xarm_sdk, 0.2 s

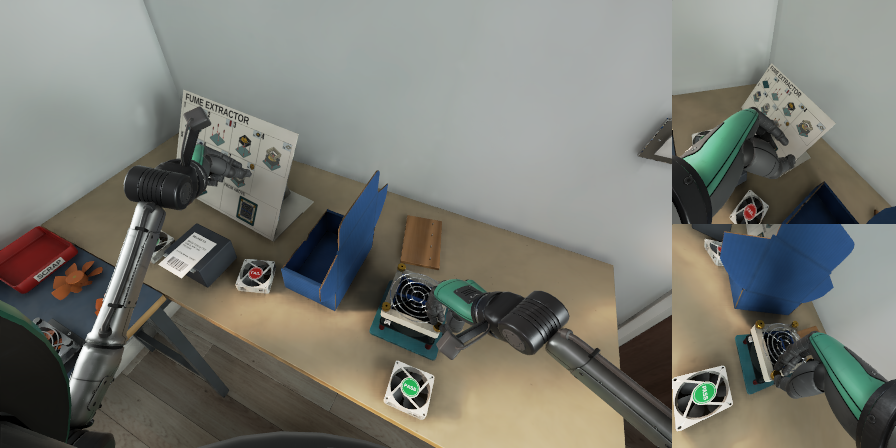R 391 -100 132, 0 -2 -100, 81 58 -1, 4, tips 15 37 125, 23 56 125, 6 57 126, -10 40 66, -21 39 59. L 523 334 306, 65 -41 -64, -54 -84 0, 8, tips 15 -31 124, 15 -63 125, 7 -44 75, -10 -40 66, -21 -39 60. Base. Head 15 48. Camera 76 20 712, 65 17 -74, 26 -97 0
right.set_servo_cartesian([390.9, -99.8, 132.1, -179.4, 0.9, 125.6])
right.set_gripper_position(39)
right.move_thumb(15.0, 37.0, 124.6)
right.move_index(23.3, 56.2, 125.0)
right.move_middle(6.4, 56.7, 125.5)
right.move_ring(-9.6, 40.2, 65.9)
right.move_little(-21.4, 38.9, 59.2)
left.set_servo_cartesian([522.7, 333.6, 305.9, 180.0, -50.1, -32.5])
left.set_gripper_position(68)
left.move_thumb(14.9, -30.9, 124.5)
left.move_index(15.2, -63.1, 125.2)
left.move_middle(6.6, -43.9, 74.5)
left.move_ring(-9.8, -40.2, 66.1)
left.move_little(-21.0, -38.8, 59.9)
base.move(0.0, 0.0, 0.0)
head.move(14.9, 48.0)

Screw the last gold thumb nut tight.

right.set_servo_cartesian([392.1, -100.8, 133.5, -179.9, 0.0, 150.9])
right.set_gripper_position(36)
right.move_thumb(15.0, 37.1, 124.6)
right.move_middle(6.4, 56.2, 125.5)
right.move_ring(-9.6, 40.2, 66.0)
right.move_little(-21.2, 38.9, 59.3)
left.set_servo_cartesian([522.8, 333.9, 305.5, 179.9, -50.0, -32.4])
left.set_gripper_position(69)
left.move_thumb(15.2, -30.4, 124.1)
left.move_index(15.7, -62.5, 125.3)
left.move_middle(6.5, -43.9, 74.6)
left.move_ring(-9.9, -40.3, 65.4)
left.move_little(-20.8, -39.1, 59.0)
base.move(0.0, 0.1, 0.0)
head.move(14.8, 48.0)
